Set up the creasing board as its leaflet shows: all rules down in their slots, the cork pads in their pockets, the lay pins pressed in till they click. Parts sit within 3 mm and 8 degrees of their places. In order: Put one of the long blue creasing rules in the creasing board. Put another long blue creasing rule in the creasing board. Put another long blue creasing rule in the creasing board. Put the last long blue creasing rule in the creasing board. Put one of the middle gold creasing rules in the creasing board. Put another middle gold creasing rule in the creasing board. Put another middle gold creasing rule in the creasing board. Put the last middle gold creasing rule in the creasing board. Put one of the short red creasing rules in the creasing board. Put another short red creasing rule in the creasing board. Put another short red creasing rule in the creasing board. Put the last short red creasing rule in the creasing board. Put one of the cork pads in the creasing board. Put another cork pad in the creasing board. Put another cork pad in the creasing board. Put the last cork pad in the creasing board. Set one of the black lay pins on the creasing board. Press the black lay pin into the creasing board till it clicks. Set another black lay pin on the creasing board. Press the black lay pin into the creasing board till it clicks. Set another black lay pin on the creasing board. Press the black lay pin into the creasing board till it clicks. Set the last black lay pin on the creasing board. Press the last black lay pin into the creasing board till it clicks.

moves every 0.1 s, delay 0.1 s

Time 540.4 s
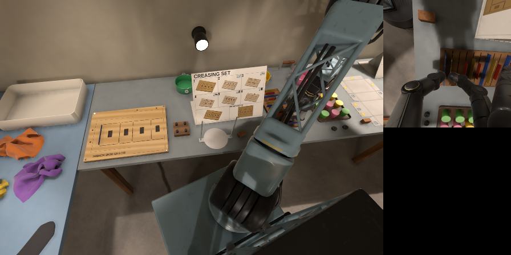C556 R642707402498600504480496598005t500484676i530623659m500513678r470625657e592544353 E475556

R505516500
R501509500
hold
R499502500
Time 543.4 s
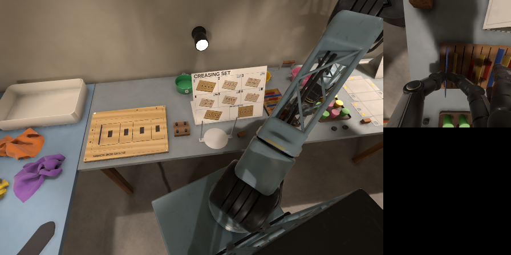C556 R645715402499600505481495598000t500488675i530609669m500508677r470608669e598550355 E475556

Ri500494504r500492505
R499498499i500494503r500493503
R495488499i500498501
R489476500500499500500
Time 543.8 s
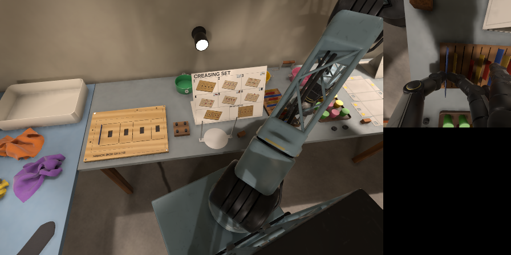C556 R645715402498600505481495598000t500488675i530602674m500508677r470599675e598550355 E475556

R479465499500497500500i500499500r500497501e476473490
R470460498500495500500e470468487
R462459498500493500500e466466483
R458460497500492500500i500497501
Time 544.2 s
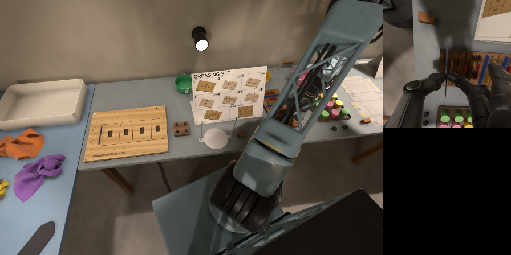C556 R637703401498600505477494597000t500488675i530599675m500508677r470595676e589540350 E475556

R455463497500492500500
R453464497499492500500i500496501
R453465497499491501500
R453465497500491501500
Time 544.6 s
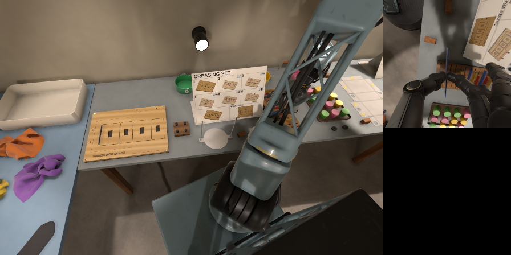C556 R620687400499600506466494594000t500488675i530596676m500508677r470594676e575526341 E475556

R452467497500491500500
R449470498500491500500
R447474498499491500500
R447477497499491501500
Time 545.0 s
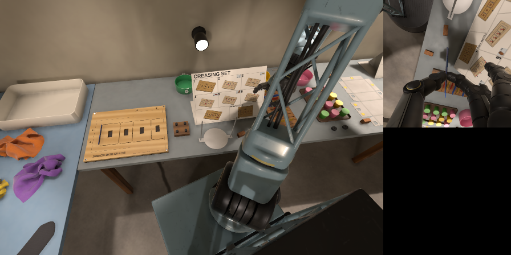C556 R600673399498600506454494589000t500488675i530594676m500508677r470594676e562516330 E475556

R446480496500490501500
R445482496500490501500
R444485496500490500500
R443487497500490500500
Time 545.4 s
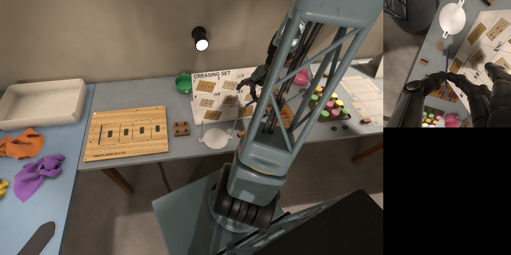C556 R578665398497600506443493582000t500488675i530594676m500508677r470594676e551510320 E475556

R442490497500490501500
R443492497500490501500
R443494497500490501500
R442496497500490500500
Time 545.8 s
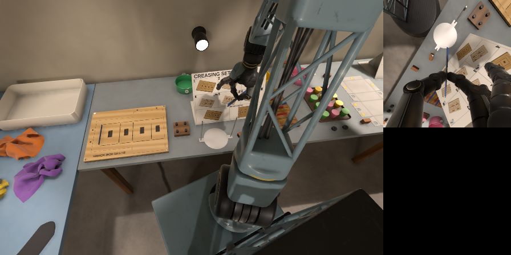C556 R554660396497600506432493573000t500488675i530594676m500508677r470594676e543507313 E475556

R441498496500490501500
R441499496500489501500
R443499497500490501500
R442499497501490501500
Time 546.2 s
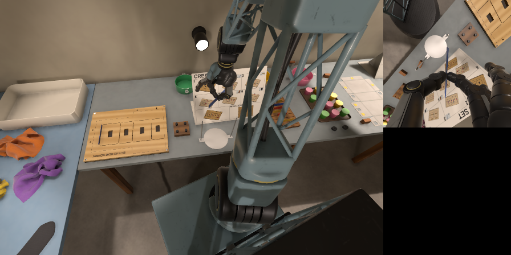C556 R530659394496600505422493562000t500488675i530594676m500508677r470594676e537506311 E475556

R442500497501490501500
R442501496501489501500
R442502496500489501500
R442503496500490501500
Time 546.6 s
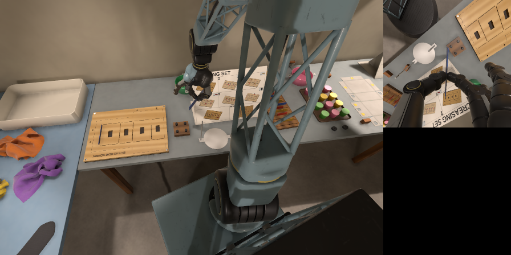C556 R506659393495600506413493550000t500488675i530594676m500508677r470594676e532507312 E475556

R442505497500490501500
R443507497501490501500
R443510496501490501500
R443511496501490501500
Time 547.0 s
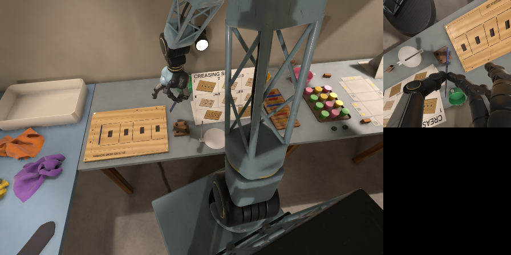C556 R483661392494600505407493537000t500488675i530594676m500508677r470594676e525509317 E475556

R444514496500490501500
R445517497500490501500
R446520497500491501500
R446522496501491501500
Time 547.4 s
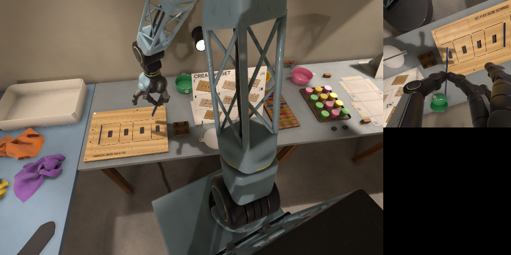C556 R460667390493600504403492523000t500488675i530594676m500508677r470594676e515514326 E475556

R448525496501491501500m500484492
R450528497501490501500
R452531497501491501500
R453533497501491501500
